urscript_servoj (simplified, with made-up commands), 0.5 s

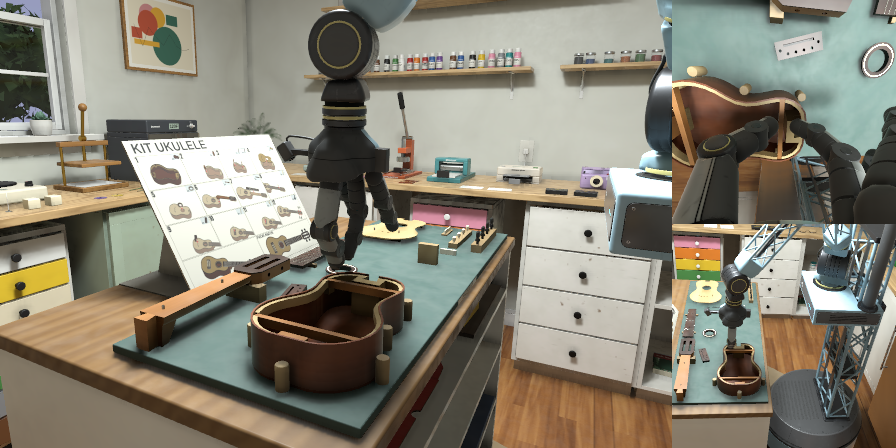R joints -67 32 -36 119 23 38 106, 501 316 120, 4 -8 -100, 1 -100 8, 14, tips 0 -19 175, 30 121 160, 0 18 178, -30 121 161. Torso joints 541. Base. Camera 197 908 307, 46 -86 -22, -88 -47 1
servoj([-1.1692, 0.5573, -0.6347, 2.0792, 0.3957, 0.6571, 1.8471])
rq_move(232)
set_thumb([0.000, -0.019, 0.175])
set_index([0.030, 0.121, 0.160])
set_middle([0.000, 0.018, 0.178])
set_ring([-0.030, 0.121, 0.161])
set_torso([0.541])
set_base([0.000, 0.000, 0.0000])

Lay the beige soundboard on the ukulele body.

servoj([-1.1690, 0.5588, -0.6353, 2.0780, 0.3947, 0.6591, 1.8477])
rq_move(157)
set_thumb([0.000, -0.053, 0.183])
set_index([0.030, 0.125, 0.157])
set_middle([0.000, 0.051, 0.184])
set_ring([-0.030, 0.126, 0.157])
set_base([0.000, 0.000, 0.0001])
